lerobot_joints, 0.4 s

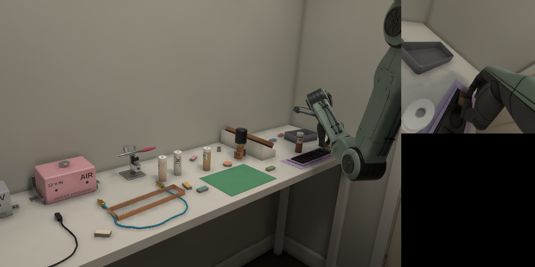R joints 46 8 110 -36 -94 47, 342 -437 810, -7 -7 -100, -24 -97 9, 1, tips 22 41 128, 24 70 131, 8 53 89, -13 48 80. Torso joints 587. Base. Camera 14 966 1280, 55 -78 -31, -81 -58 3
{"j1.pos": 45.9, "j2.pos": 8.0, "j3.pos": 109.8, "j4.pos": -36.0, "j5.pos": -93.6, "j6.pos": 46.9, "grip.pos": 1, "thumb_x.pos": 22.4, "thumb_y.pos": 41.1, "thumb_z.pos": 128.4, "index_x.pos": 24.5, "index_y.pos": 70.0, "index_z.pos": 130.5, "middle_x.pos": 8.0, "middle_y.pos": 52.5, "middle_z.pos": 89.4, "ring_x.pos": -13.3, "ring_y.pos": 48.1, "ring_z.pos": 79.6, "t1.pos": 587.0, "forward.pos": 0.0, "left.pos": 0.0, "turn_left.pos": 0.0}

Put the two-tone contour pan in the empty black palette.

{"j1.pos": 52.7, "j2.pos": 3.9, "j3.pos": 116.5, "j4.pos": -21.9, "j5.pos": -86.7, "j6.pos": 42.1, "grip.pos": 22, "thumb_x.pos": 22.4, "thumb_y.pos": 23.9, "thumb_z.pos": 129.9, "index_x.pos": 22.2, "index_y.pos": 88.0, "index_z.pos": 130.6, "middle_x.pos": 7.9, "middle_y.pos": 52.8, "middle_z.pos": 89.3, "ring_x.pos": -13.4, "ring_y.pos": 48.2, "ring_z.pos": 79.3, "t1.pos": 587.0, "forward.pos": -0.2, "left.pos": 0.0, "turn_left.pos": 0.0}
